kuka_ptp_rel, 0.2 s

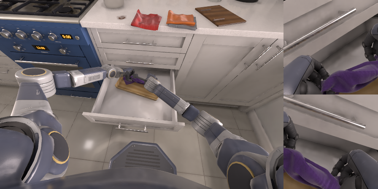R joints 8 41 -65 69 -1 -59 81, 603 26 80, 19 26 -95, 96 -25 12, 6, tips 17 32 106, 18 62 108, 6 44 67, -10 42 60, -21 40 54. L joints 37 74 -114 65 88 -15 21, 628 126 87, 3 -32 -95, -96 26 -12, 0, tips 17 -40 106, 19 -55 107, 7 -45 63, -10 -43 56, -22 -42 51. Torso joints 333. Base. Head 6 57. Camera 103 8 704, 54 5 -84, 10 -100 0

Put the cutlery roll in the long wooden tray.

R: PTP_REL {A1 0.06, A2 -0.61, A3 -0.13, A4 -0.21, A5 -0.65, A6 0.50, A7 0.34}
R: GRIP(0.0)
L: PTP_REL {A1 -0.06, A2 -0.72, A3 0.09, A4 -0.55, A5 0.11, A6 0.20, A7 -0.74}
